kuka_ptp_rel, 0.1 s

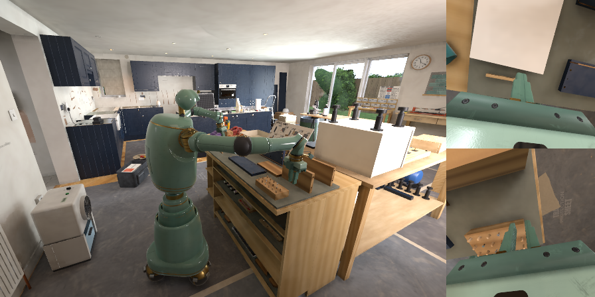R joints 114 64 -109 63 132 -104 30, 532 -543 952, 0 1 -100, 1 -100 -1, 19. L joints 124 54 -111 117 114 -88 88, 503 243 984, 26 -2 -97, 0 -100 2, 0. Torso joints 265. Base. Camera -162 -1185 1431, 39 86 -32, 91 -42 -1

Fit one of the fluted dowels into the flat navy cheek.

R: PTP_REL {A1 0.24, A2 0.23, A3 -0.03, A4 0.55, A5 -0.09, A6 -0.10, A7 0.37}
L: PTP_REL {A1 0.07, A2 0.26, A3 0.01, A4 0.22, A5 -0.03, A6 -0.01, A7 -0.02}
L: GRIP(0.1)
SET_base({forward -4.8, left 23.3, turn_left -0.03})
